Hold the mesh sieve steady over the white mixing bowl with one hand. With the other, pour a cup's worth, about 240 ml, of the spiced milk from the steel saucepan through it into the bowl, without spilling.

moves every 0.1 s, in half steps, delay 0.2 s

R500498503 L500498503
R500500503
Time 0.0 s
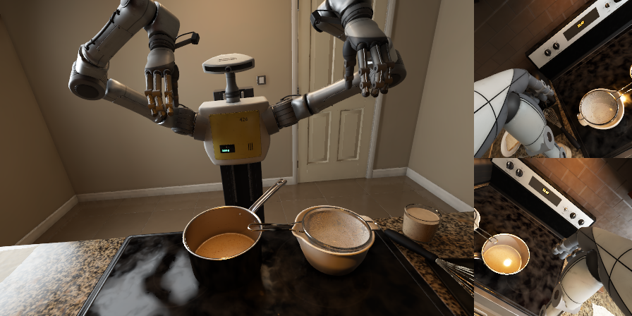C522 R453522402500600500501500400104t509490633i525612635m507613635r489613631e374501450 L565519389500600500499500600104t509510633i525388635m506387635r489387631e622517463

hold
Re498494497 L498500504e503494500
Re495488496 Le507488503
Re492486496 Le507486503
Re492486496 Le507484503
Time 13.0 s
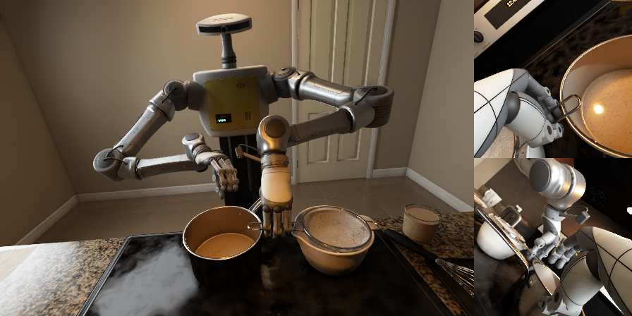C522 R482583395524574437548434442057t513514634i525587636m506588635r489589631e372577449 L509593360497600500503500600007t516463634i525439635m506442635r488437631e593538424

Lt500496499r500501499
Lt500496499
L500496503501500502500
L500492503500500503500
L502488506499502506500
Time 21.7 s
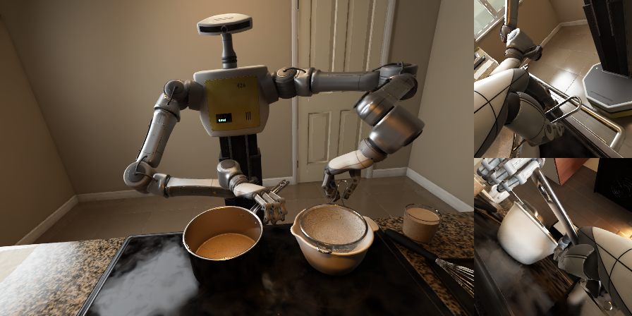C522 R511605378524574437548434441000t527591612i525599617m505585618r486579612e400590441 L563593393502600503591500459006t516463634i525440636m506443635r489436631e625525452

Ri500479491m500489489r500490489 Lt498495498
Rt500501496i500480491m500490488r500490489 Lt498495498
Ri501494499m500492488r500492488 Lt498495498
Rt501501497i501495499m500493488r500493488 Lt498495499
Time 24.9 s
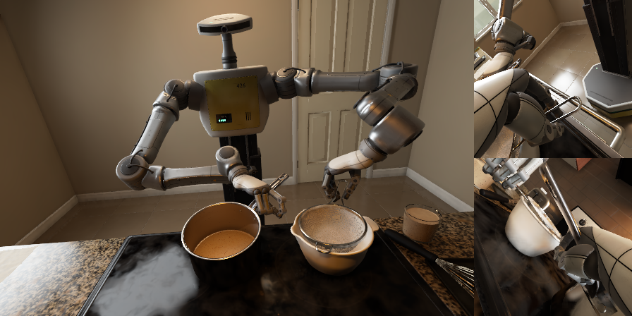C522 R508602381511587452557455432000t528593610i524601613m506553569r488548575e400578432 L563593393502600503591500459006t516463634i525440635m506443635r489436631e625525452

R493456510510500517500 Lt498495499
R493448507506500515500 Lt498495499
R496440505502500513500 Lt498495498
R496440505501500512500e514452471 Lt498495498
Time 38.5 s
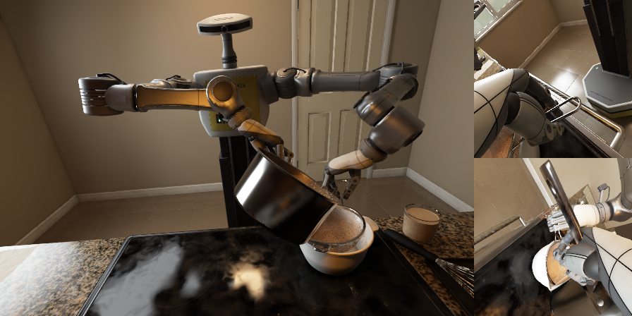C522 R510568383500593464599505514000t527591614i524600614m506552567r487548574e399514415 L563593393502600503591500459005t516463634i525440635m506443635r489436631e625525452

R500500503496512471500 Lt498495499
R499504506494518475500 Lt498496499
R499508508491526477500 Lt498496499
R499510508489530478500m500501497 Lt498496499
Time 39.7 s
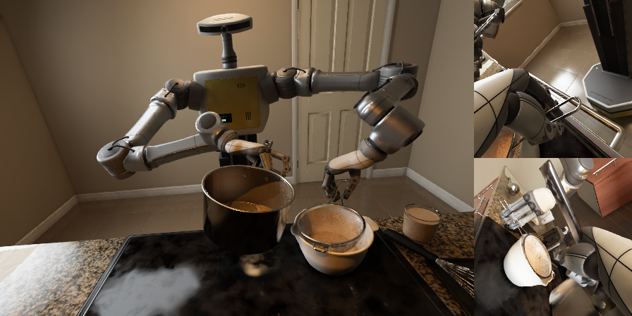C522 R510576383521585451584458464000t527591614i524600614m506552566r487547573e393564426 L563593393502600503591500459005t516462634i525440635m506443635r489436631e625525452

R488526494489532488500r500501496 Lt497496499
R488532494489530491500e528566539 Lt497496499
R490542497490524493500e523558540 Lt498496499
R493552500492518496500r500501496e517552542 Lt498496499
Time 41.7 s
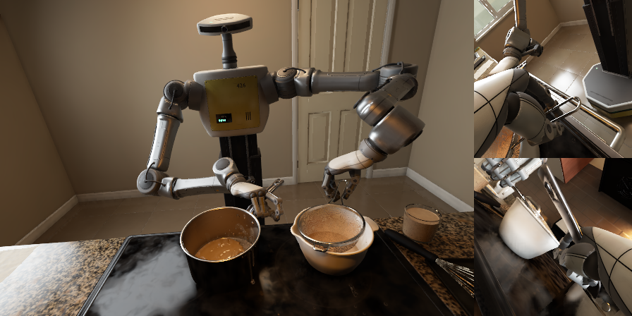C522 R508605379520576438552438441000t527591614i524600614m506550565r487545570e404602454 L563593393502600503591500459005t516462634i525440635m506443635r489436631e625525452

Lt498496499
Lt498496499
Rm500502497 Lt498496499
Lt498496499
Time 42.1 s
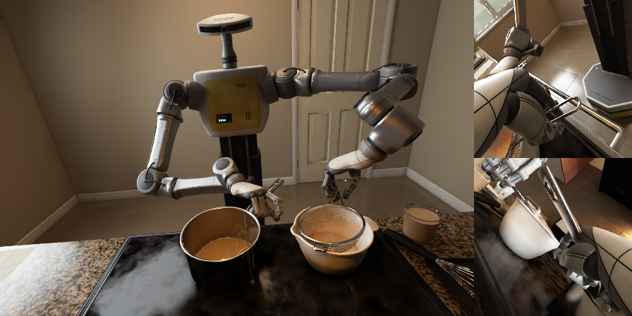C522 R508605379520576438552438441000t527591614i524600614m506550565r487544569e404602454 L563593393502600503591500459004t516462634i525440635m506443635r489436631e625525452

Lt498496499
Lt498496499
Lt498496499
Lt498496499
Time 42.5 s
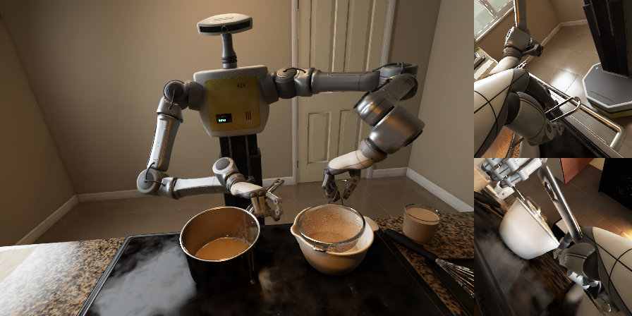C522 R508605379520576438552438441000t527591614i524600614m506550565r487544569e404602454 L563593393502600503591500459004t517462634i525440635m506443635r489436631e625525452

R498494504498500504500 Lt498496499
Rm500502497 Lt498496499m500501500
Lt498496499
Lt498496499i499504499
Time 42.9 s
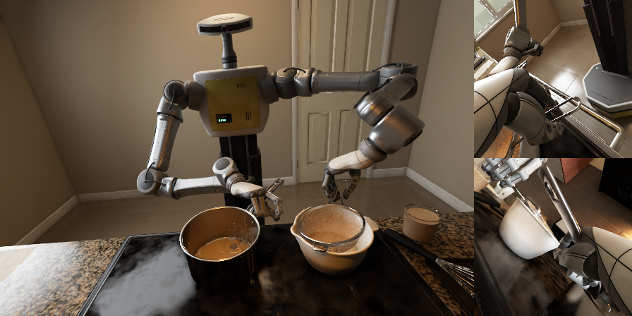C522 R508605379520576438552438441000t527591614i524600614m506550565r487544569e404602454 L563593393502600503591500459004t517462634i525440635m506443635r489436631e625525452

Lt498496499
Lt498496499
Lt498496499
Lt498496499
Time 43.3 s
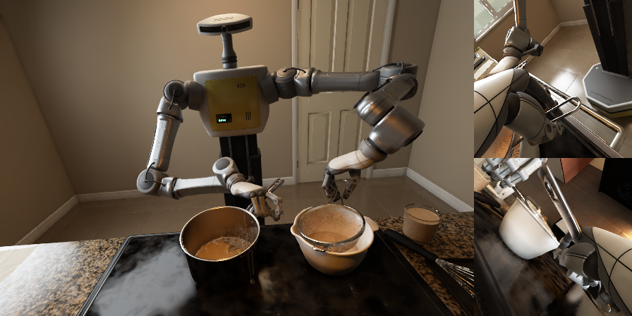C522 R508605379520576438552438441000t527591614i524600614m506550564r487544569e404602454 L563593393502600503591500459004t517462634i525441636m506443635r489436631e625525452

Lt498496499i500504499
Lt498496499
Lt498496499
Lt498496499
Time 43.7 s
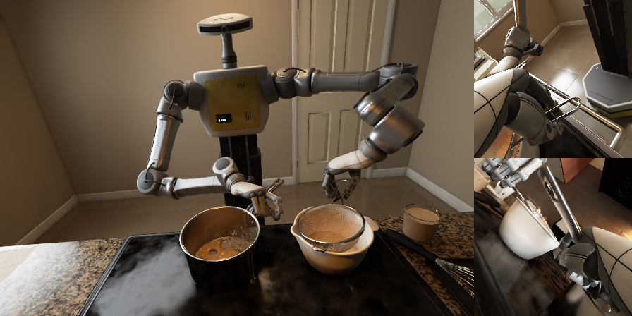C522 R508605379520576438552438441000t527591614i524600614m506550564r487544569e404602454 L563593393502600503591500459004t516462634i525441636m506443635r489436631e625525452

Lt498496499
Lt498496499
Lt498496499
Lt498496499
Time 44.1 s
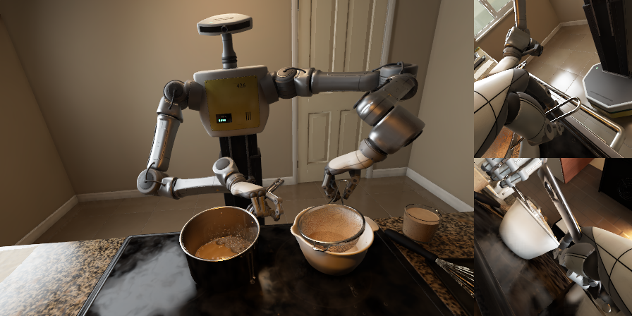C522 R508605379520576438552438441000t527591614i524600614m506550564r487544569e404602454 L563593393502600503591500459004t516462634i525441636m506444635r489436631e625525452

Lt498495499
Lt498495499
Lt498495499
Lt498496499
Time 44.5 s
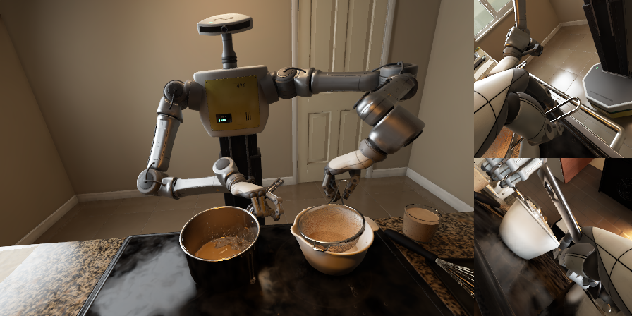C522 R508605379520576438552438441000t527591614i524600614m506550564r487544569e404602454 L563593393502600503591500459004t516462634i525441636m506443635r489436631e625525452

Lt498496498
Lt498496498
Lt498495499
Lt498496499
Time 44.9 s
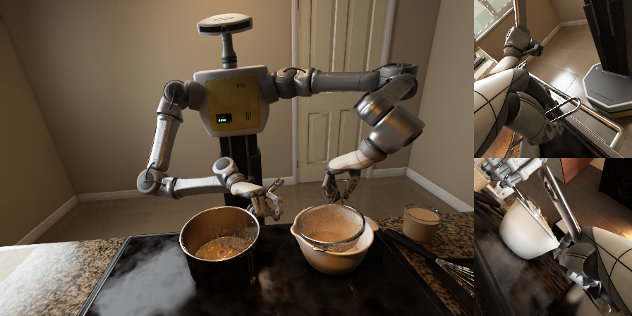C522 R508605379520576438552438441000t527591614i524600614m506550564r487544569e404602454 L563593393502600503591500459004t516462634i525441636m506444635r489436631e625525452

Lt498496499
Lt498496499
Lt498496499
Lt498496499
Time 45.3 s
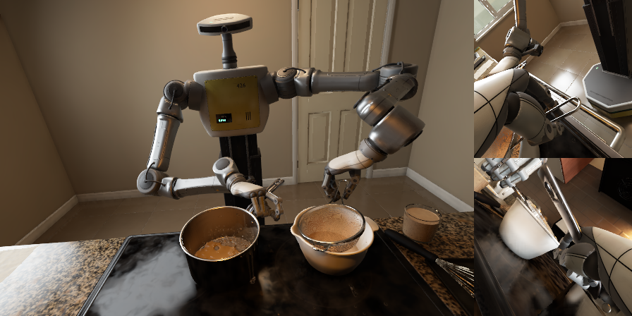C522 R508605379520576438552438441000t527591614i524600614m506550564r487544569e404602454 L563593393502600503591500459004t517462634i525441636m506443635r489436631e625525452

Lt498496499
Lt498496499
Lt498496499
Lt498496499
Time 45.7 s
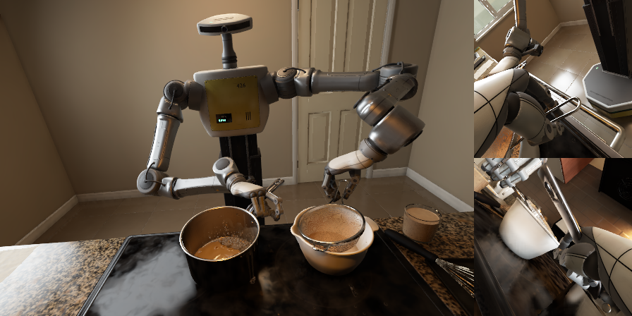C522 R508605379520576438552438441000t527591614i524600614m506550564r487544569e404602454 L563593393502600503591500459004t516462634i525441636m506444635r489436631e625525452

Lt498496499
Lt498496499
Lt498496499
Lt498496499
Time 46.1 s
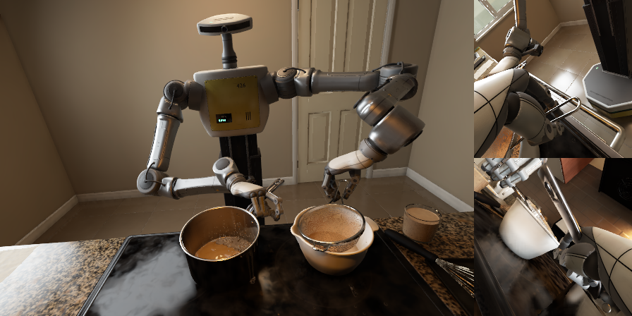C522 R508605379520576438552438441000t527591614i524600614m506550564r487544569e404602454 L563593393502600503591500459004t516462634i525441636m506444635r489436631e625525452

Lt498496499
Lt498496499
Lt498496499
Lt498496499
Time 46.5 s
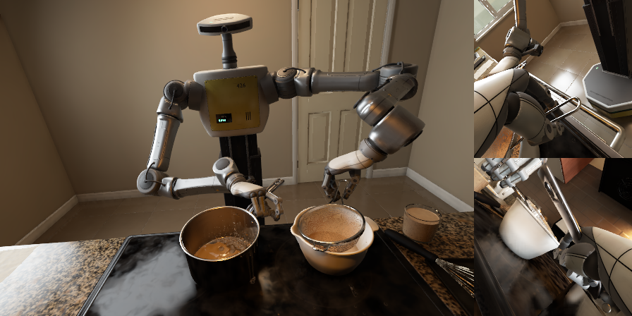C522 R508605379520576438552438441000t527591614i524600614m506550564r487544569e404602454 L563593393502600503591500459004t516462634i525441636m506444635r489436631e625525452

Lt498496499
Lt498496499
Lt498496499
Lt498496499
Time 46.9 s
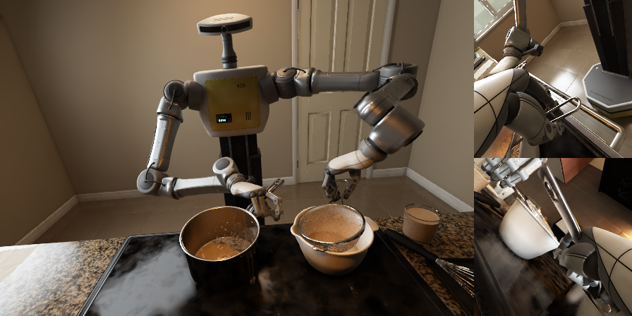C522 R508605379520576438552438441000t527591614i524600614m506550564r487544569e404602454 L563593393502600503591500459004t516462634i525441636m506444635r489436631e625525452

Lt498496499
Lt498496499
Lt498496499
Lt498496499
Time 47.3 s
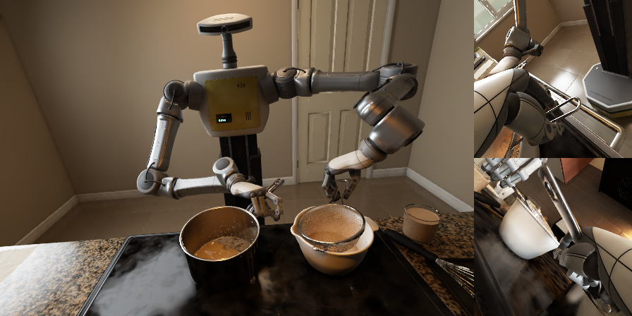C522 R508605379520576438552438441000t527591614i524600614m506550564r487544569e404602454 L563593393502600503591500459004t516462634i525441636m506443635r489436631e625525452

Lt498496499
Lt498496499
Lt498496499
Lt498496499
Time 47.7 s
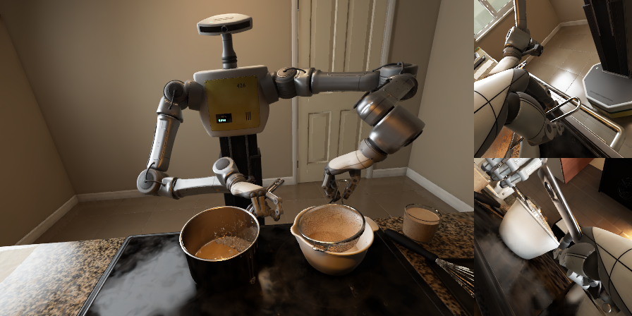C522 R508605379520576438552438441000t527591614i524600614m506550564r487544569e404602454 L563593393502600503591500459004t516462634i525441636m506443635r489436631e625525452

Lt498496499
Lt498496499
Lt498496499
Lt498496499
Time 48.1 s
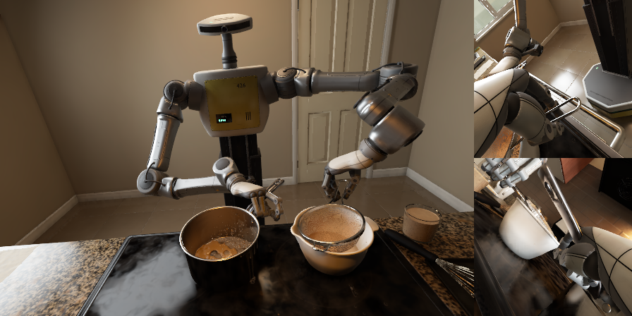C522 R508605379520576438552438441000t527591614i524600614m506550564r487544569e404602454 L563593393502600503591500459004t516462634i525441636m506443635r489436631e625525452

Lt498496499
Lt498496499
Lt498496499
Lt498496499
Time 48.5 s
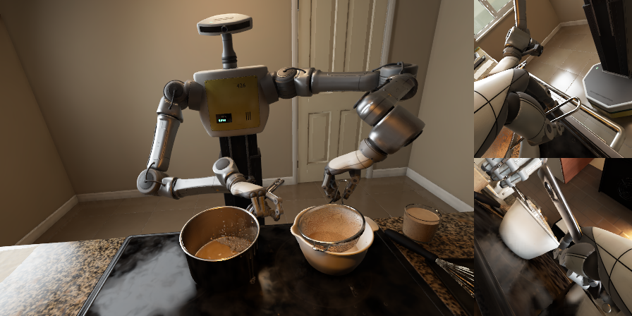C522 R508605379520576438552438441000t527591614i524600614m506550564r487544569e404602454 L563593393502600503591500459004t516462634i525441636m506443635r489436631e625525452

Lt498496499
Lt498496499
Lt498496499
Lt498496499
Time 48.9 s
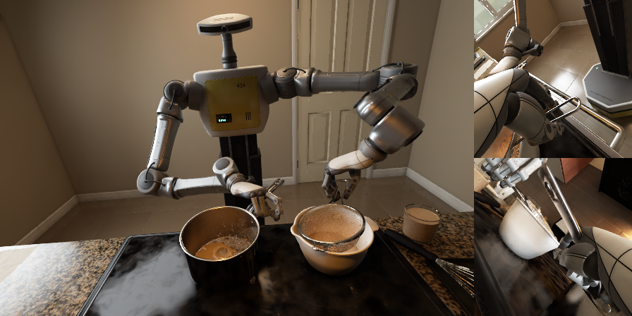C522 R508605379520576438552438441000t527591614i524600614m506550564r487544569e404602454 L563593393502600503591500459004t516462634i525441636m506444635r489436631e625525452

Lt498496499
Lt498496499
Lt498496499
Lt498496499
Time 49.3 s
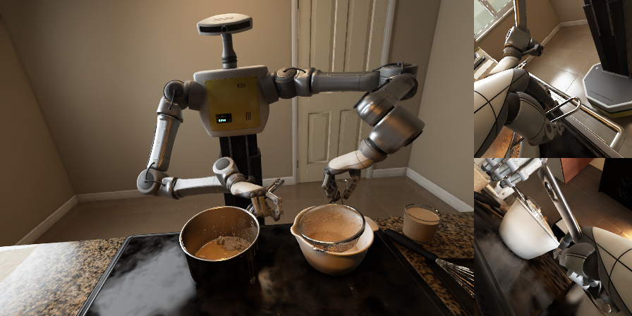C522 R508605379520576438552438441000t527591614i524600614m506550564r487544569e404602454 L563593393502600503591500459004t516462634i525441636m506444635r489436631e625525452

Lt498496499
Lt498496499
Lt498496499
Lt498496499
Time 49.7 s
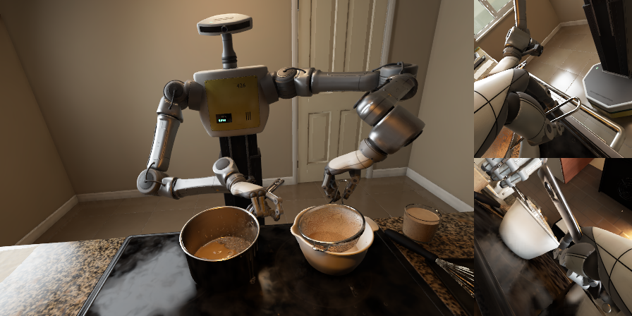C522 R508605379520576438552438441000t527591614i524600614m506550564r487544569e404602454 L563593393502600503591500459004t516462634i525441636m506444635r489436631e625525452

Lt498496499
Lt498496499
Lt498496499
Lt498496499
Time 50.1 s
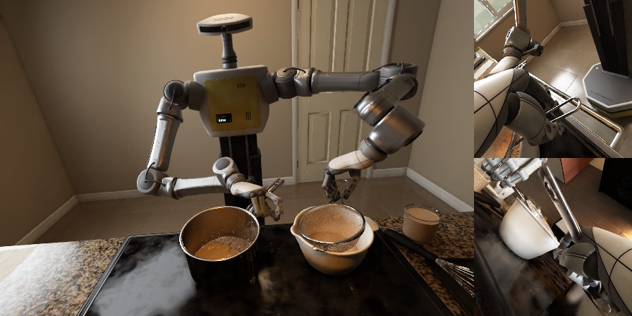C522 R508605379520576438552438441000t527591614i524600614m506550564r487544569e404602454 L563593393502600503591500459004t516462634i525441636m506444635r489436631e625525452

Lt498496499
Lt498496499
Lt498496499
Lt498496499
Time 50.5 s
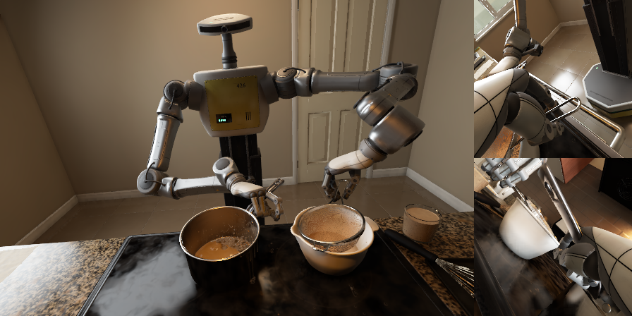C522 R508605379520576438552438441000t527591614i524600614m506550564r487544569e404602454 L563593393502600503591500459004t516462634i525441636m506443635r489436631e625525452

Lt498496499
Lt498496499
Lt498496499
Lt498496499
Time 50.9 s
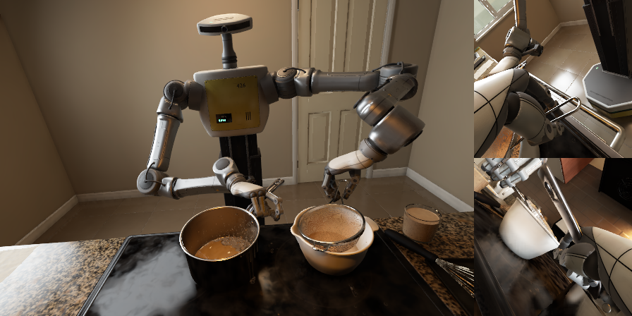C522 R508605379520576438552438441000t527591614i524600614m506550564r487544569e404602454 L563593393502600503591500459004t516462634i525441636m506444635r489436631e625525452

Lt498496499
Lt498496499
Lt498496499
Lt498496499
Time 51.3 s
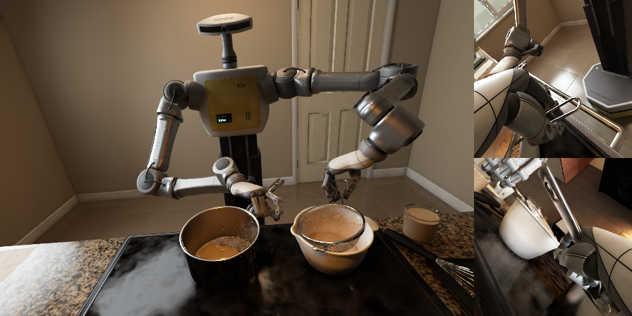C522 R508605379520576438552438441000t527591614i524600614m506550564r487544569e404602454 L563593393502600503591500459004t516462634i525441636m506444635r489436631e625525452

Lt498496499
Lt498496499
Lt498496499
Lt498496499
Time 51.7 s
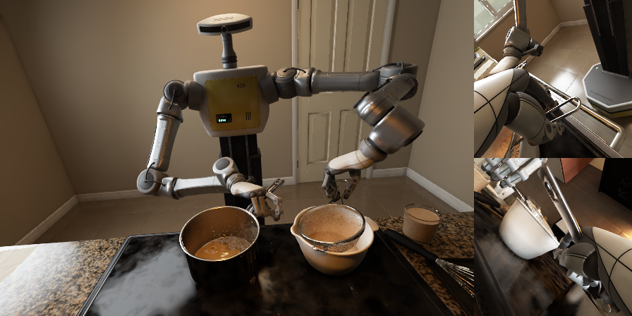C522 R508605379520576438552438441000t527591614i524600614m506550564r487544569e404602454 L563593393502600503591500459004t516462634i525441636m506443635r489436631e625525452

Lt498496499
Lt498496499
Lt498496499
Lt498496499
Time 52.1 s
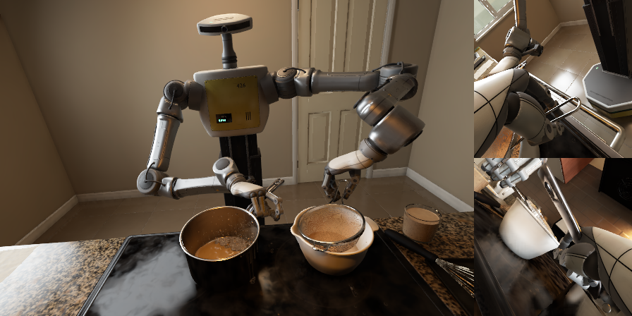C522 R508605379520576438552438441000t527591614i524600614m506550564r487544569e404602454 L563593393502600503591500459004t516462634i525441636m506444635r489436631e625525452

Lt498496499
Lt498496499
Lt498496499
Lt498496499
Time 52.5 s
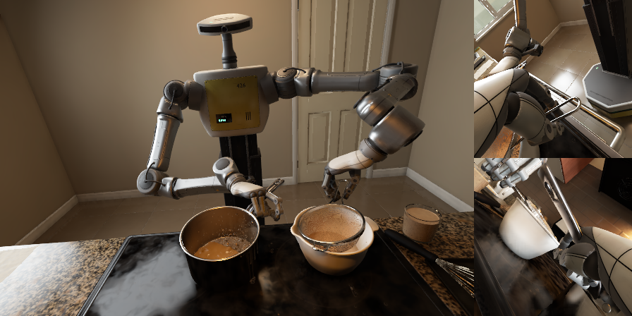C522 R508605379520576438552438441000t527591614i524600614m506550564r487544569e404602454 L563593393502600503591500459004t516462634i525441636m506443635r489436631e625525452

Lt498496499
Lt498496499
Lt498496499
Lt498496499
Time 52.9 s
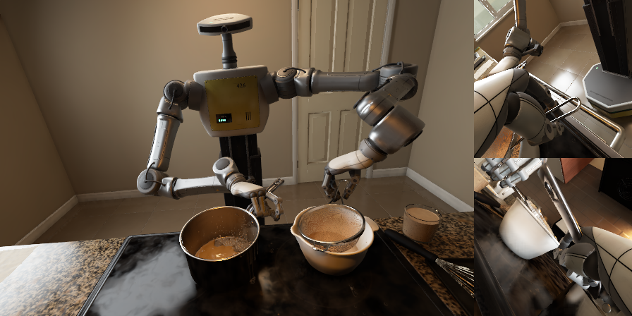C522 R508605379520576438552438441000t527591614i524600614m506550564r487544569e404602454 L563593393502600503591500459004t516462634i525441636m506444635r489436631e625525452

Lt498496499
Lt498496499
Lt498496499
Lt498496499
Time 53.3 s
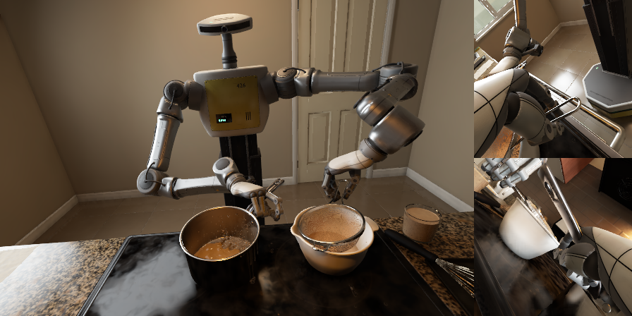C522 R508605379520576438552438441000t527591614i524600614m506550564r487544569e404602454 L563593393502600503591500459004t516462634i525441636m506444635r489436631e625525452

Lt498496499
Lt498496499
Lt498496499
Lt498496499
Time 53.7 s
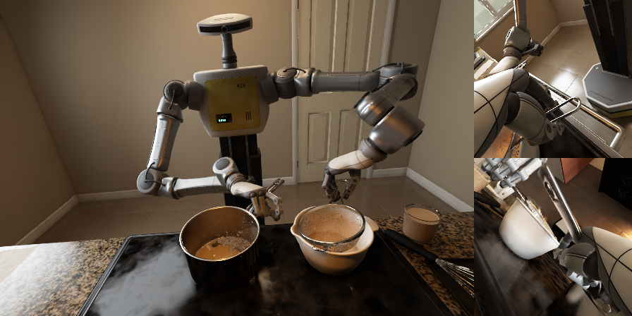C522 R508605379520576438552438441000t527591614i524600614m506550564r487544569e404602454 L563593393502600503591500459004t516462634i525441636m506443635r489436631e625525452

Lt498496499
Lt498496499
Lt498496499
Rt499495501i502496504m499499505r500500506 Lt498496499
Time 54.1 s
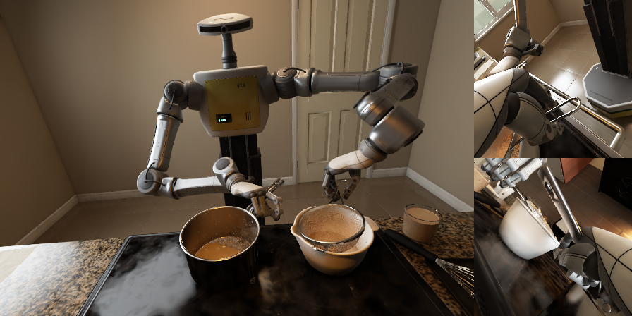C522 R508605379520576438552438441000t527591614i524600614m506550564r487544569e404602454 L563593393502600503591500459004t516462634i525441636m506444635r489436631e625525452

Rr499500506 Lt498496499
Rt499496501i502496504m499499505r498501507 Lt498496499
R497498502i501495504m500500506r499501507 Lt498496499
Rm500500506r499502507 Lt498496499
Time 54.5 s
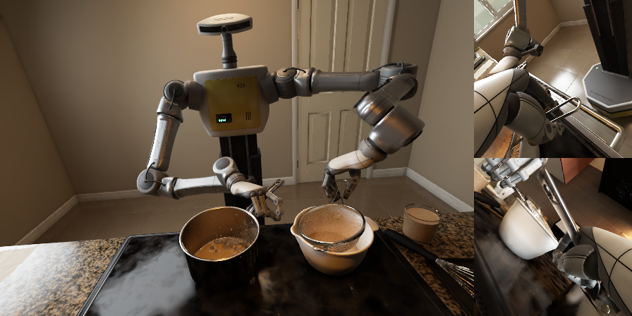C522 R508605379520575437552438442000t526587615i525599617m505548569r487543575e404602454 L563593393502600503591500459004t516462634i525441636m506444635r489436631e625525452

R497502502500500497500i501495503m500500506r499502507 Lt498496499
R498502501i501495503m500501507r500503507 Lt498496499
Ri501495503m500501507r501503507 Lt498496499
Ri500495503m500502507r502504507 Lt498496499
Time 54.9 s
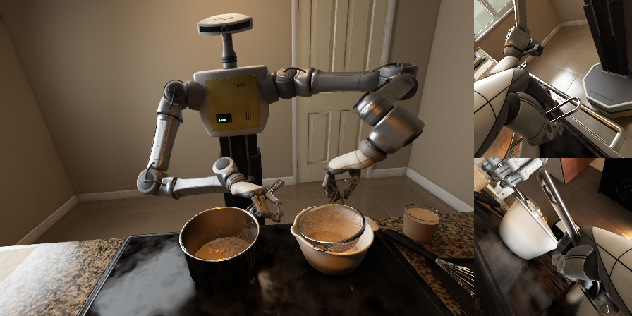C522 R508605379520575437552437442000t526585617i525597622m505548577r485546584e404602455 L563593393502600503591500459004t516462634i525441636m506444635r489436631e625525452

Ri500495503m500502507r501504507 Lt498496499
Ri500495503m500502507r501505507 Lt498496499
Ri500495503m501503507r501505507 Lt498496499
Ri500495503m501503507r501505507 Lt498496499
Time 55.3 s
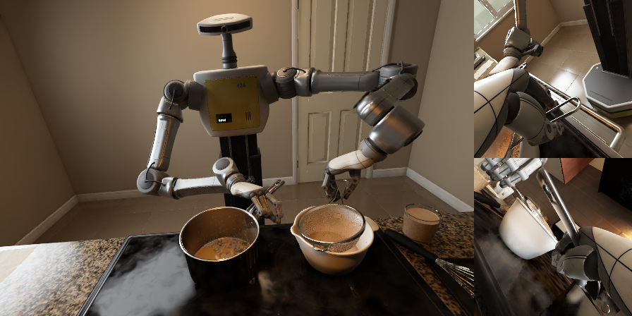C522 R508605379520575437552438441000t526584617i526595625m505550585r487550592e404602454 L563593393502600503591500459004t516462634i525441636m506444635r489436631e625525452

Ri499495503m500504507r500506506 Lt498496499
Ri499495503m500504507r500506506 Lt498496499
Ri499495502m500505507r500507506 Lt498496499
Ri500495502m500505507r500507506 Lt498496499
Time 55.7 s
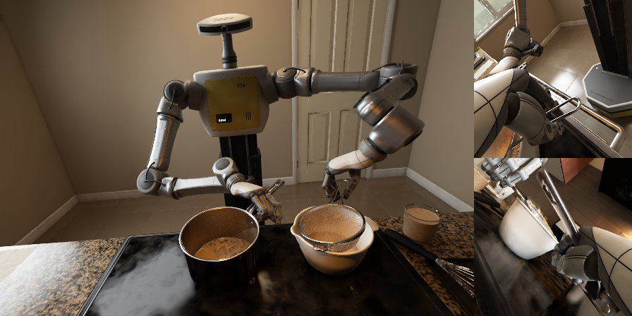C522 R508605379520575438552438441000t526584617i525592630m505554595r488558601e404602454 L563593393502600503591500459004t516462634i525441636m506444635r489436631e625525452

Ri500495502m500506507r500507505 Lt498496499
Ri500495502m500506506r500505505 Lt498496499
Ri499494502m500507506r500504504 Lt498496499
Ri499494502m500507506r500502504 Lt498496499
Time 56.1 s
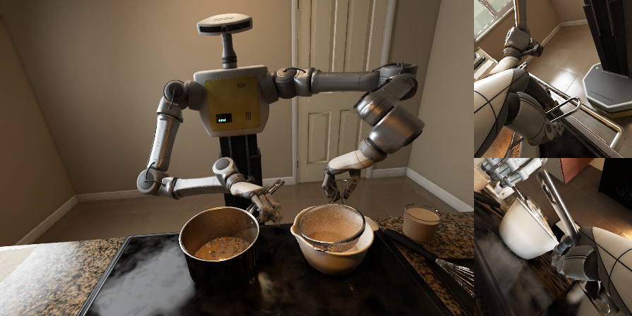C522 R508605379520575438552438441000t526584617i525591632m505560602r488565608e404602454 L563593393502600503591500459004t516462634i525441636m506444635r489436631e625525452

Ri500496502m500506505r500502503 Lt498496499
Ri500498502m501504505r500502503 L497494502t498496499
R498498504i500499501m501503504r500502503 L497492502502500499500t498496499
R496492508m500502504r500502503 L497486502504498499500t498496499
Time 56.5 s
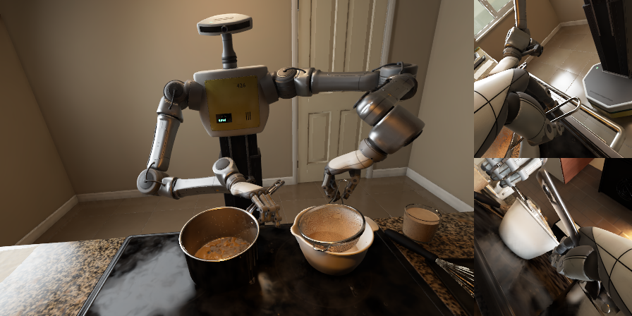C522 R508605379520575438552438441000t525583618i525590635m505568609r488568613e404602454 L563593393502600503591500459004t516462634i525441636m506444635r489436631e625525452

R495484513m500502504r501502503 L496484501506496498500t498496499
R492472520m500501504r501502503 L490482503507488495500t498496499
R489460530m500502504r500502503e490488490 L483484507507480495500t498496499
R483444542500500500500m500502504r500502503 L478486511506472498500t498496499
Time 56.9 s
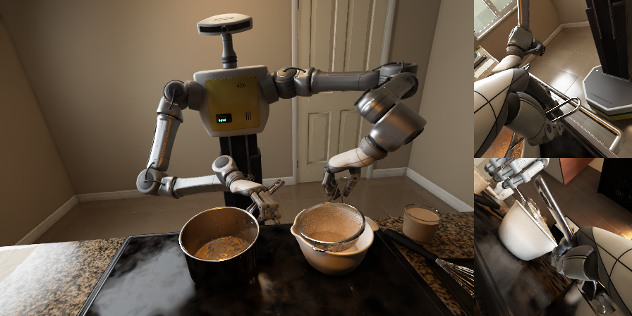C522 R507603381520575437552438442000t525583618i525591635m506571615r488571617e403602455 L562590393503600507592500461004t516462634i525441636m506444635r489436631e625525451

R476434549m500502504r500502503e491488491 L472488513504466499500t498496499e508486511
R456436549m500502503r500502503e465482496 L465488513503462500500t498496499e509484513
R431444541m500502503r500502503e441476503 L462486512503462500500t498496499
R413458530m500502503r500502503e421472517 L458486510504462499500t498496499
